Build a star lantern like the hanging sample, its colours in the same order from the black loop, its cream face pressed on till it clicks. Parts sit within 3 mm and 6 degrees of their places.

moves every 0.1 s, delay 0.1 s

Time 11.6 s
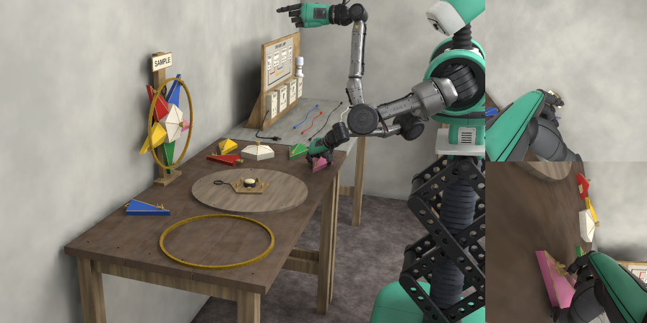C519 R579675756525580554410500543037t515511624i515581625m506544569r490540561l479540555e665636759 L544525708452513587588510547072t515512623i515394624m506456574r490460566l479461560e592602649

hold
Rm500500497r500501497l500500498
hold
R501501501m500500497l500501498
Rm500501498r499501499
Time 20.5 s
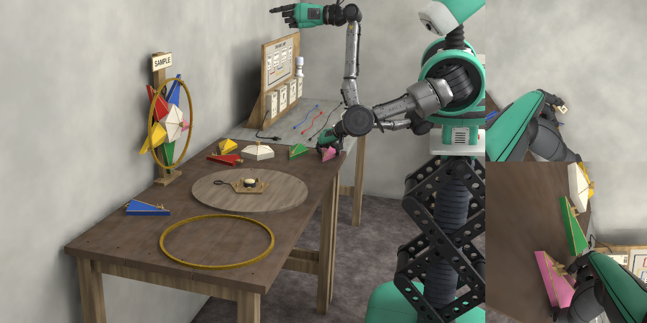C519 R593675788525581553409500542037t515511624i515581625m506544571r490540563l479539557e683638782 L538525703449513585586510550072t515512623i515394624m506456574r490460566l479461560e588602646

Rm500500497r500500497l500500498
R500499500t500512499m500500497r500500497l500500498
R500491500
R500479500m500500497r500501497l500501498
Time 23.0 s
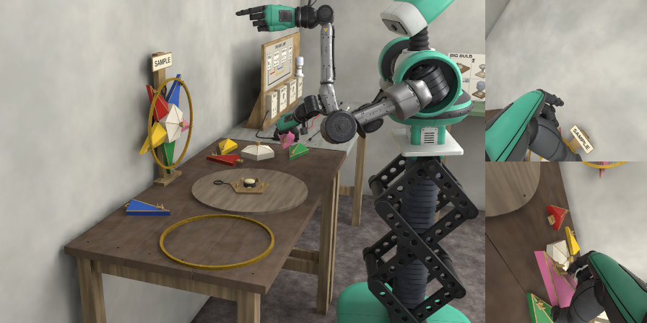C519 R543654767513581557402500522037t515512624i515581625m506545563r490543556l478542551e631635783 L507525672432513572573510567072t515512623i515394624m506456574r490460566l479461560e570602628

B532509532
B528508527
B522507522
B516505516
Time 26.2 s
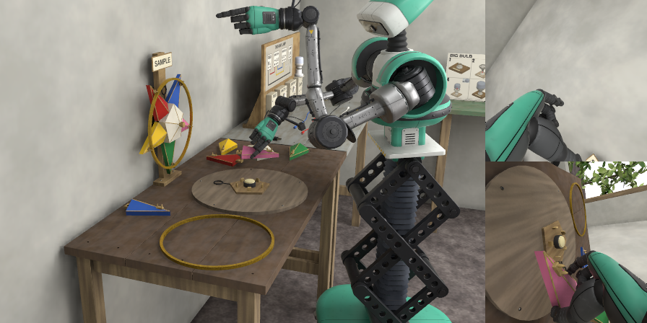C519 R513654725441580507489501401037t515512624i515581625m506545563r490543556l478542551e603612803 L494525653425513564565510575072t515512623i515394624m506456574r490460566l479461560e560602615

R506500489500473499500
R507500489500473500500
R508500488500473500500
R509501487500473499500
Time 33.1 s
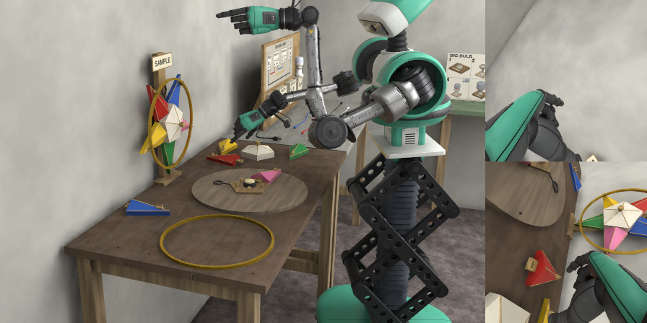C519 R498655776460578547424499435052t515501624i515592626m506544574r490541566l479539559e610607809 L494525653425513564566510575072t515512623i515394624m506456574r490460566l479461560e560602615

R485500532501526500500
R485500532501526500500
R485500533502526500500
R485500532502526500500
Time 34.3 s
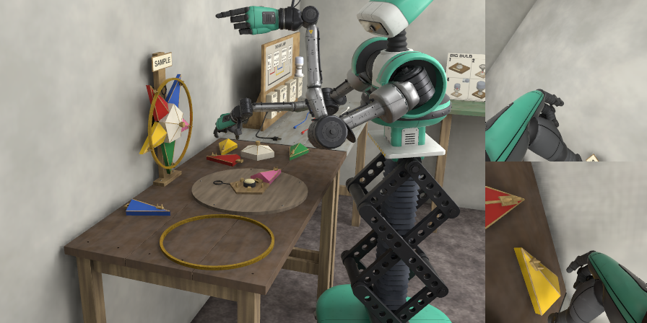C519 R485665810513577563402500520052t515501624i515592626m506544574r490541566l479539559e587619787 L494525653424513564565510575072t515512623i515394624m506456574r490460566l479461560e560602615

hold
hold
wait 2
R501500500t500502500i500498500
R500502500t500504500i500497500
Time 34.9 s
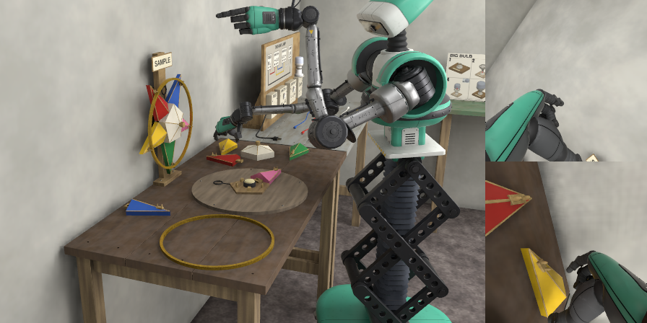C519 R485667810512576563402500520052t515501624i515592626m506544574r490541566l479539559e587620786 L494525653425513564566510575072t515512623i515394624m506456574r490460566l479461560e560602615

R499504500t500501500i500499500
R499505500
R499505500
R499505500
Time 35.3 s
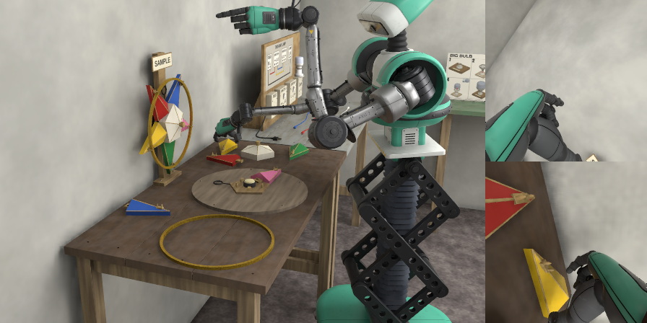C519 R485669810512576563402500520049t515503624i515591626m506544574r490541566l479539559e586620785 L494525653425513564566510575072t515512623i515394624m506456574r490460566l479461560e560602615

R499505499
R499505499
R499505500
R500505501
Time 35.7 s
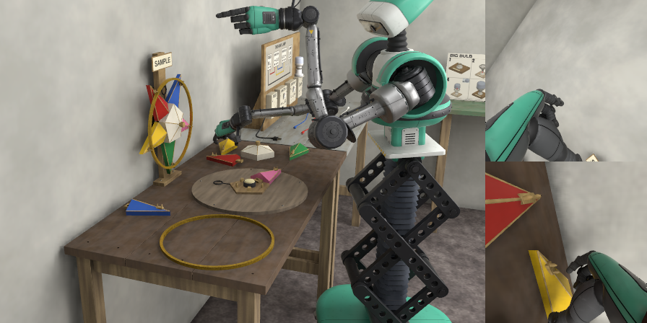C519 R484671810512576563402500520050t515503624i515591626m506544574r490541566l479539559e586621784 L494525653425513564566510575072t515512623i515394624m506456574r490460566l479461560e560602615

R500505500
R501505500
R500505500
R500506500
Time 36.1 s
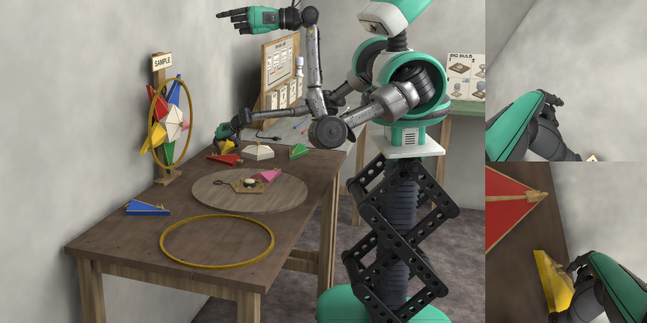C519 R484674810513576563402500520050t515503624i515591626m506544574r490541566l479539559e585621783 L494525653425513564566510575072t515512623i515394624m506456574r490460566l479461560e560602615

R500505500
hold
hold
hold
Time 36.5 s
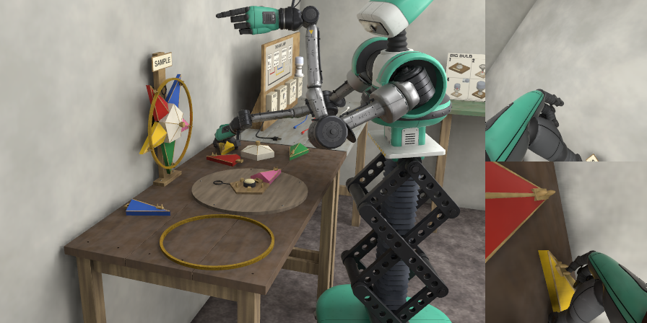C519 R484675810512576563402500520050t515503624i515591626m506544574r490541566l479539559e585621783 L494525653425513564566510575072t515512623i515394624m506456574r490460566l479461560e560602615

Rt500505500i500496500
R500500500
Ri500496500
Rt500504500i500496500
Rt500504500i500496500
Rt500504500i500496500
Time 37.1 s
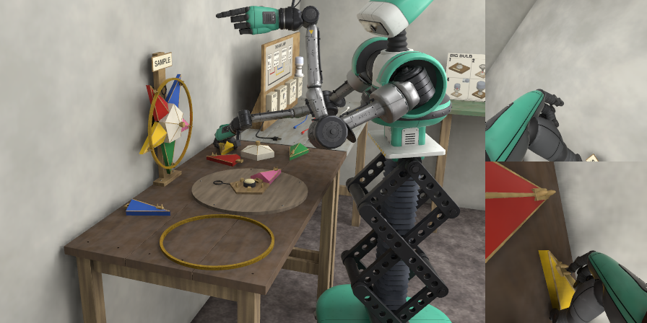C519 R484675810512576563402500520039t515510624i515584626m506544574r490541566l479539559e585621783 L494525653425513564566510575072t515512623i515394624m506456574r490460566l479461560e560602615

Rt500504500i500496500
Rt500501500i500498500
Rt500506500i500494500m500500499r500500499l500501499
Rt501510499i501490499m500500497r500500497l501500497
Rt501511499i501489499l501501497
Rt500512499i501488499m500500497r500500497
Rt500513499i501488499m500500497r500500497l501500498
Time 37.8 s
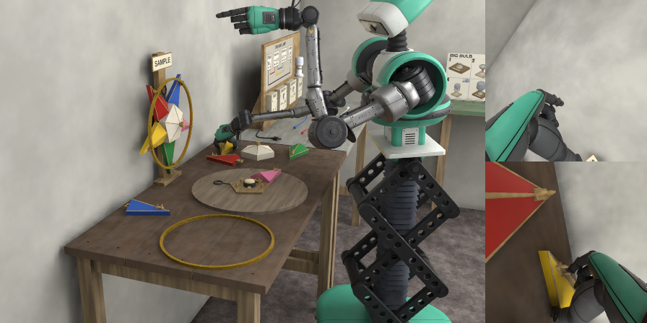C519 R484675810512576563402500520036t515511624i515582625m506544571r490541563l479540556e585621783 L494525653425513564566510575072t515512623i515394624m506456574r490460566l479461560e560602615

Rm500500497l500500498
Rm500500497r500500497l500500498
R500493500
R501483500t501512499m500500497r500501497l500501498
R501472500
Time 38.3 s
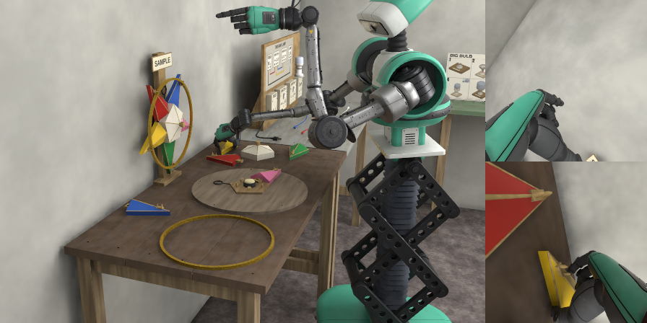C519 R484672810512576563402500520036t515512624i515582625m506544566r490541559l479540553e586621784 L494525653425513564566510575072t515512623i515394624m506456574r490460566l479461560e560602615

R500464499m500500497r500501498l500501498
R500464499e499490511
R500470500
R501481501m500501499r499501499l500501499
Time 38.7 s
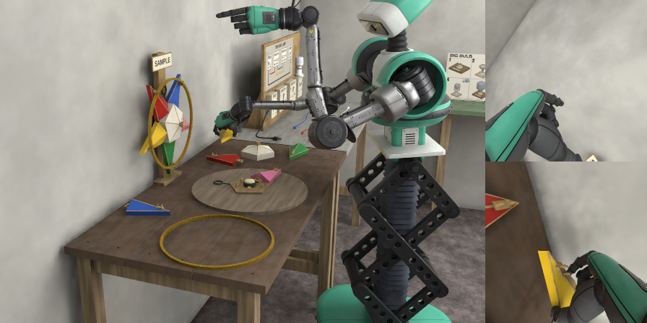C519 R484659810512576563402499520036t515512624i515582625m506544563r490541557l478541552e586618787 L494525653425513564566510575072t515512623i515394624m506456574r490460566l479461560e560602615

R500492500
R500498500
hold
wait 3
B500505495
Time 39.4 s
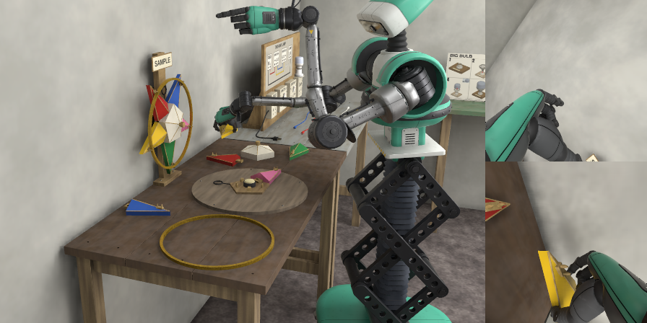C519 R484656810513576563402500520037t515512624i515582625m506545563r490542556l478542551e586617789 L494525653425513564566510575072t515512623i515394624m506456574r490460566l479461560e560602615

B500512487
B500521477
B501530468
B501538459
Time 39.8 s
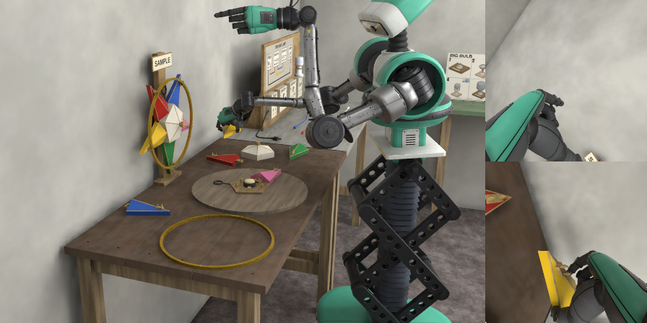C519 R489657811515577562403500523037t515512624i515582625m506545563r490542556l478542551e589617785 L493525655427513567568510572072t515512623i515394624m506456574r490460566l479461560e557602613

B502544452
B502550445
B503555440
B503558436
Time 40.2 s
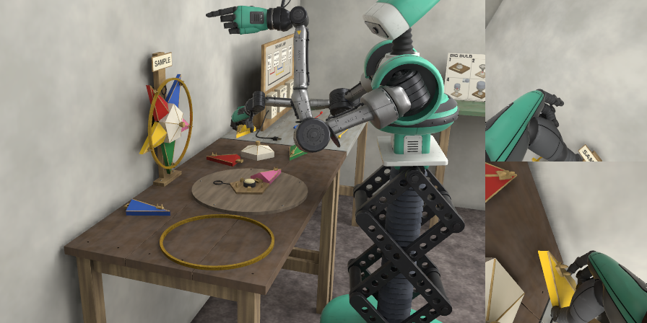C519 R506656811523577560407500537037t515512624i515582625m506545563r490542556l478542551e602617772 L488525655437513577578510562072t515512623i515394624m506456574r490460566l479461560e546602605

B503561434
B503562432
B504562432
B503560434
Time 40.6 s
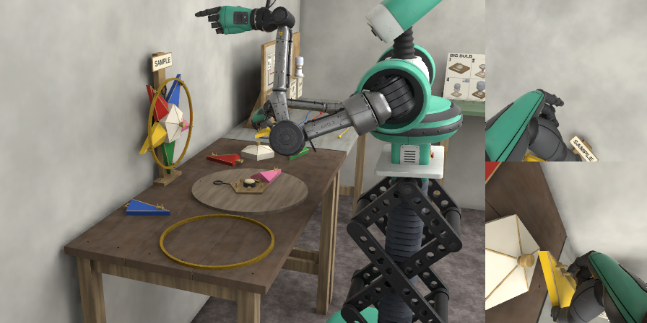C519 R529656808535576554416500554037t515512624i515582625m506545563r490542556l478542551e616617751 L481525658453513587588510546072t515512623i515394624m506456574r490460566l479461560e528602598

B503557438
B503552443
B502547449
B501541455
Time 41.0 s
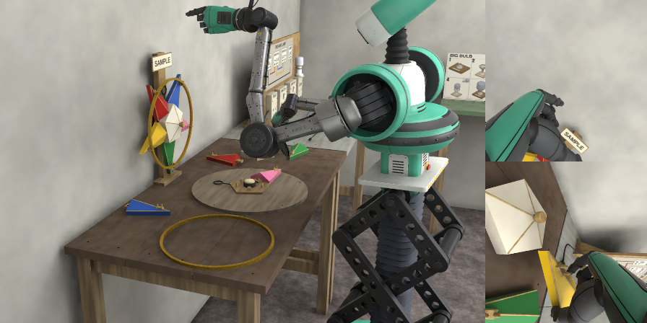C519 R552656799545576546429500570037t515512624i515582625m506545563r490542556l478542551e626617724 L474525663472513595596510526072t515512623i515394624m506456574r490460566l479461560e507602595

B501534463
B500525472
B500516482
B500508492
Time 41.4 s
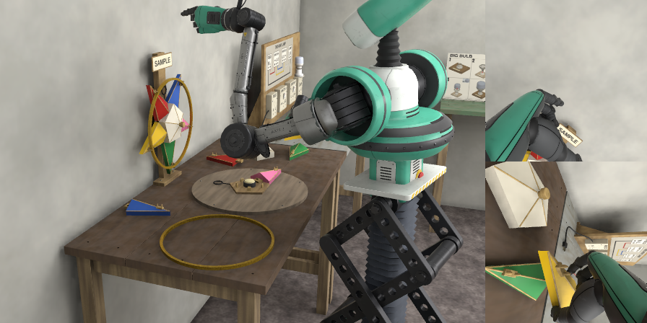C519 R562656794549576542436500577037t515512624i515582625m506545563r490542556l478542551e629617714 L471525665482513597598510517072t515512623i515394624m506456574r490460566l479461560e499602595

Rt502512499r500501500
hold
hold
hold
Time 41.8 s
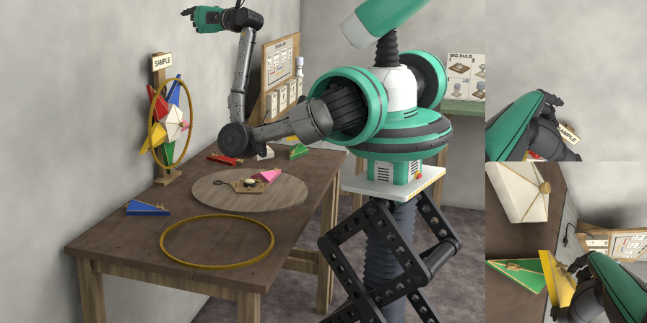C519 R564656794550576541437500578037t516512624i515582625m506545563r490543556l478542551e629617712 L472525667483513598598510516072t515512623i515394624m506456574r490460566l479461560e498602595

hold
hold
hold
R496500490500498500500
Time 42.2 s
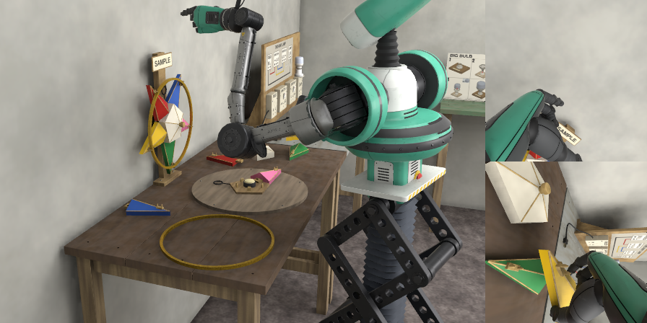C519 R564656793550576541437500578037t516512624i515582625m506545563r490543556l478542551e629617712 L472525666483513598598510516072t515512623i515394624m506456574r490460566l479461560e498602595

R491500478500496500500
R487500466500494500500
R483499458500492500500
R479500450500491500500
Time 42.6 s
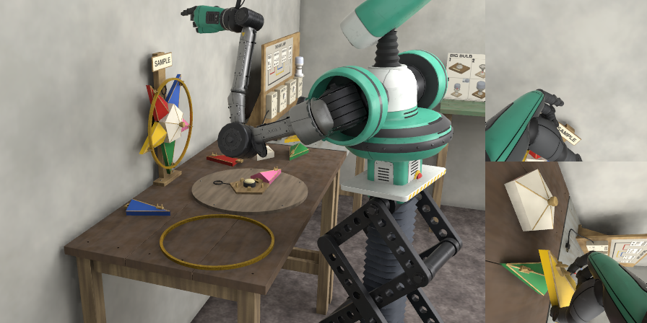C519 R559656783547576544432499573037t516512624i515582625m506545563r490543556l478542551e632620710 L472525666483513598598510516072t515512623i515394624m506456574r490460566l479461560e498602595

R477500445500490499500
R477500443500490499500t500512499
R477500443499490500500e498508492
R476501443499489500500
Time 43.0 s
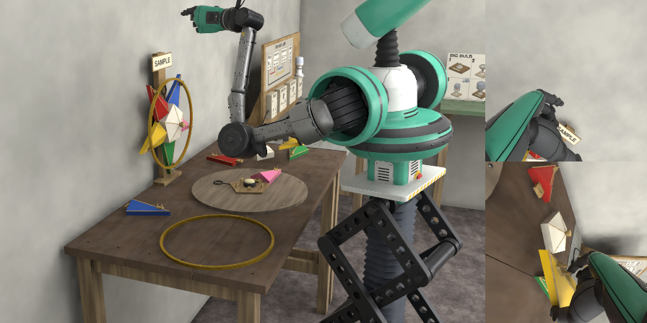C519 R550656763541576551423499563037t516512624i515582625m506545563r490543556l478542551e633624706 L472525666483513598598510516072t515512623i515394624m506456574r490460566l479461560e498602595

R477500444500489499500
R477501444500490499500
R477500444500490500500
R476500444499489500500
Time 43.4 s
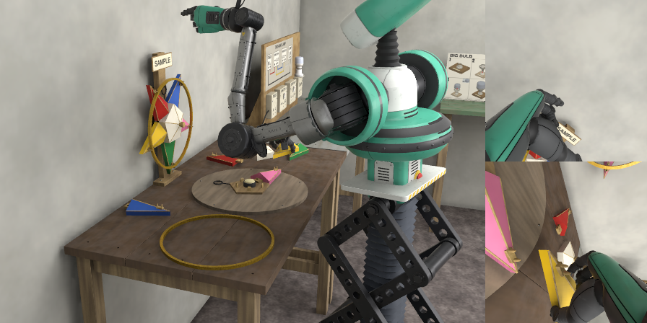C519 R540656739532576556414499550037t516512624i515582625m506545563r490543556l478542551e630628702 L472525666483513598598510516072t515512623i515394624m506456574r490460566l479461560e498602595

R476500444499489500500
R477500444500490500500e480507487
R477500444500490500500
R477500444500489500500
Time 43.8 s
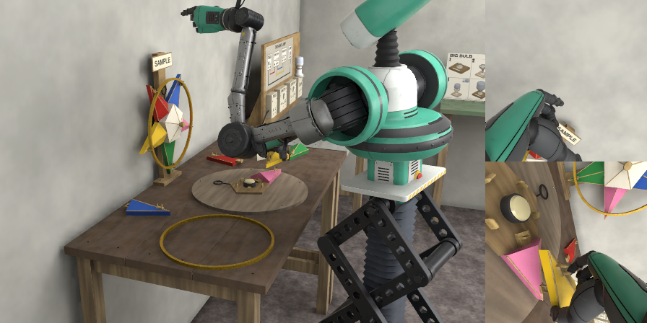C519 R528656712522576561406499534037t516512624i515582625m506545563r490543556l478542551e620633694 L472525666483513598598510516072t515512623i515394624m506456574r490460566l479461560e498602595

R477500444500489500500t499512499
R477500444500490500500
R477501445499490500500
R478502447499490500500e476501481
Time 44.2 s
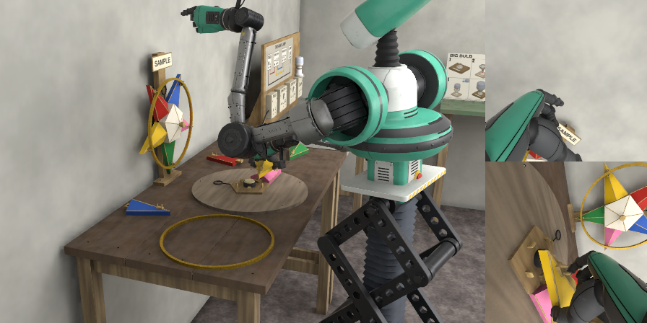C519 R517656687512576564402499519036t515512624i515582625m506545563r490543556l478542551e610635685 L472525666483513598598510516072t515512623i515394624m506456574r490460566l479461560e498602595

R480503451500490500500
R484509460500492500500
R488515470499494500500
R493518484
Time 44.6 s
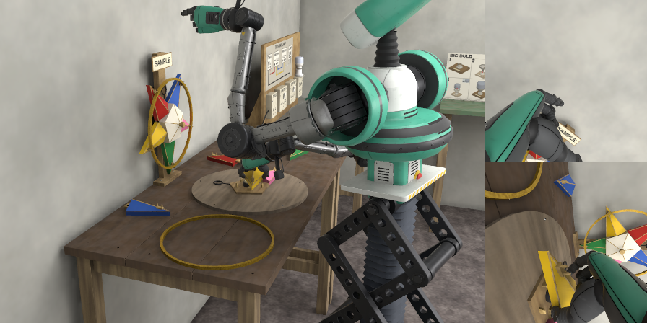C519 R509658670505576565400500507036t515512624i515582625m506545563r490543556l478542551e603635679 L472525666483513598598510516072t515512623i515394624m506456574r490460566l479461560e498602595

R498518495
R500512500
hold
R501500500500499500500
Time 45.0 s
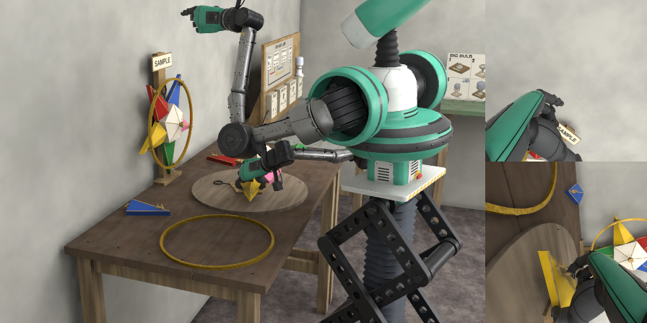C519 R507665666503576564400500505036t515512624i515582625m506545563r490543556l478542551e603636677 L472525666483513598598510516072t515512623i515394624m506456574r490460566l479461560e498602595

hold
hold
R499500498
R498501497
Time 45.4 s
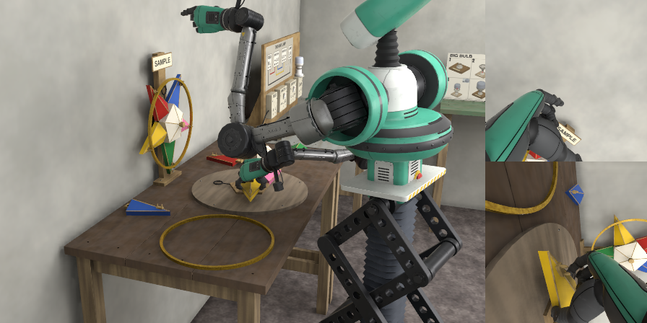C519 R507665666502576564400500504036t515512624i515582625m506545563r490543556l478542551e603636677 L472525666483513598598510516072t515512623i515394624m506456574r490460566l479461560e498602595

R497502496499500501500
R497502496499499501500
R499503497
R500505499
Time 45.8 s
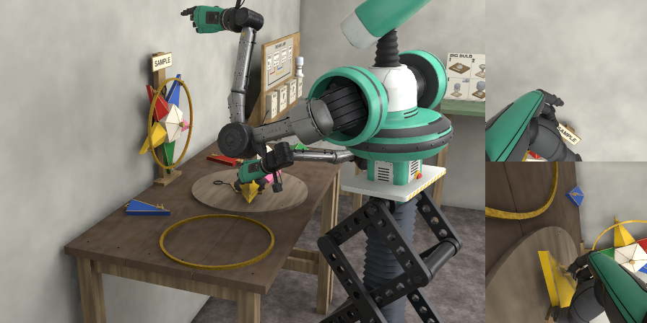C519 R506666664501577564400499503036t515512624i515582625m506545563r490543556l478542551e603636676 L472525666483513598598510516072t515512623i515394624m506456574r490460566l479461560e498602595

R500506500
R500505500
R500505500t502512499
R500505500
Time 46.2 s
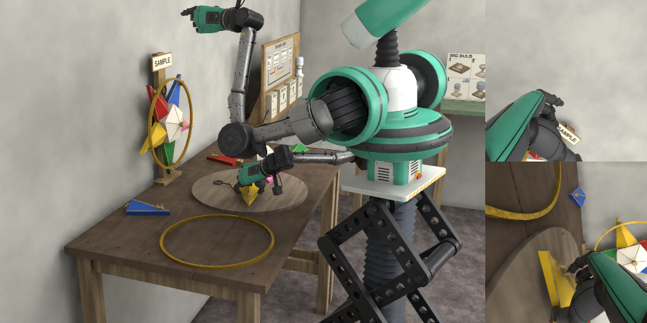C519 R506668664501577564400499503036t515512624i515582625m506545563r490543556l478542551e603637676 L472525666483513598598510516072t515512623i515394624m506456574r490460566l479461560e498602595

R500505500
R500505500
R500505500
R500505500
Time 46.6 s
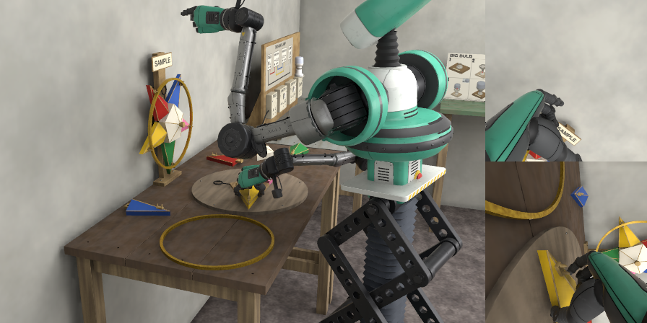C519 R506670664501577564400499503037t516512624i515582625m506545563r490543556l478542551e603637675 L472525666483513598598510516072t515512623i515394624m506456574r490460566l479461560e498602595

hold
hold
hold
Rt500506500i500494500
R500499500t501500500i500499500
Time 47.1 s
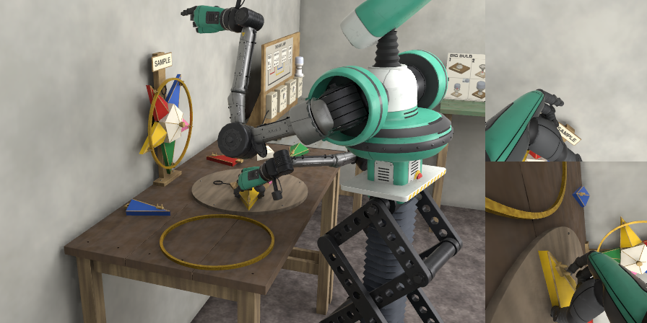C519 R506672664501577564400499503038t515511624i515582625m506545563r490543556l478542551e603637675 L472525666483513598598510516072t515512623i515394624m506456574r490460566l479461560e498602595

Rt500499500i500501500
R500498500t500499500i500501500
Rt500498500i500502500
R500498500t500497500i500503500
Rt500495500i500505500m500499504r500498503l500498503
Rm500498507r500497504l500499503
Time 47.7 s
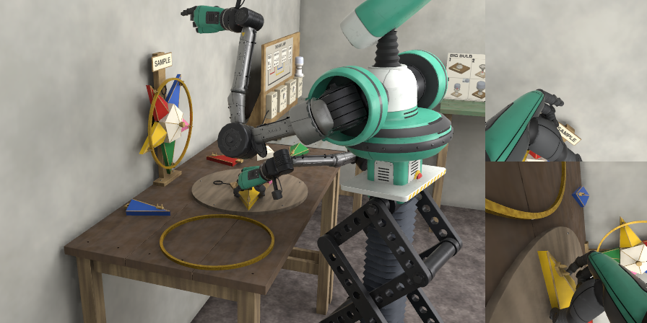C519 R506671664501577564400499503042t515508624i515585625m506545563r490543556l478542551e603637675 L472525666483513598598510516072t515512623i515394624m506456574r490460566l479461560e498602595

R501499500t500498500i500502500m500499508r500498506l501498506
Rm500500506r500500504l501500503
R500498500t499497500i500503500m500501504r500500502l500500503
R500489500t499496500i500504500r500500502l500500502
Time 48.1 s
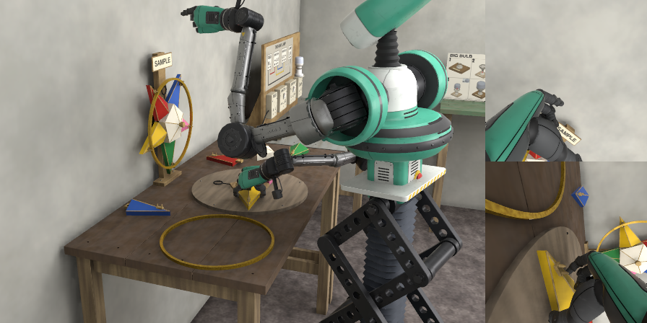C519 R506671664501577564400499503046t515505624i515589625m506543572r490541562l478540556e603637675 L472525666483513598598510516072t515512623i515394624m506456574r490460566l479461560e498602595

R500478501t500497500m500500502r500500502
R503467507500501500500r500500502e495495509
R506462515500502500500r500500502l501500501e498494514
R513472532500503500500e509495520
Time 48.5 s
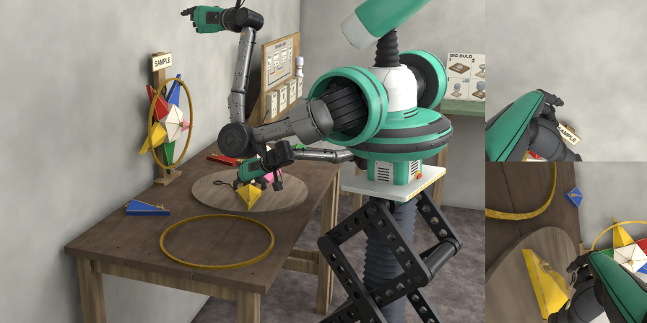C519 R506662665501577564400499504052t515501625i515592625m506543574r490540564l478540558e602636677 L472525666483513598598510516072t515512623i515394624m506456574r490460566l479461560e498602595

R519486547500504500500e521497526
R522495556501505499500l500499501e527497529
R522498557501505499500
R522499557500505500500
